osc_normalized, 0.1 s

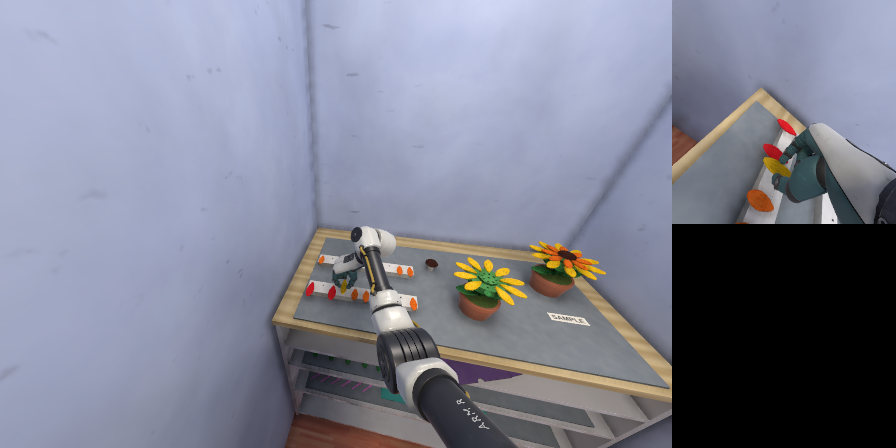R 625 -141 86, 6 -2 -100, 35 94 0, 6, tips 15 32 124, 15 63 125, 6 43 67, -10 41 60, -21 41 54. Base. Head -10 31. Camera 88 -18 678, 84 -15 -53, -17 -99 0

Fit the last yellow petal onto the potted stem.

[-0.020, -0.067, 0.062, 0.017, 0.012, -0.027, 1.00, 0.000, 0.000, 0.000, 0.000, 0.000, 0.000, 0.000, 0.000, 0.000, 0.000, 0.000, 0.000, 0.000, 0.000, 0.000, 0.000, 0.000, 0.000, 0.000, 0.000]
